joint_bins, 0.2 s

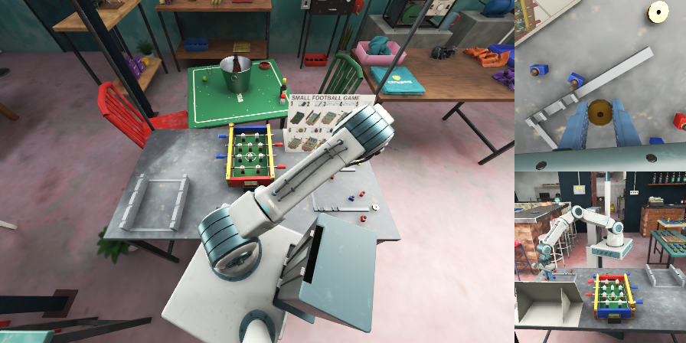R joints 128 62 22 71 -25 52 -7, -218 -578 104, 0 -1 -100, -100 7 0, 25. Torso joints 593. Base. Head -67 56. Camera -49 84 813, 22 -51 -83, -92 -39 0

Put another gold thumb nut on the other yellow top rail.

118 113 140 138 124 138 127 38 127 128 128 128 128 128
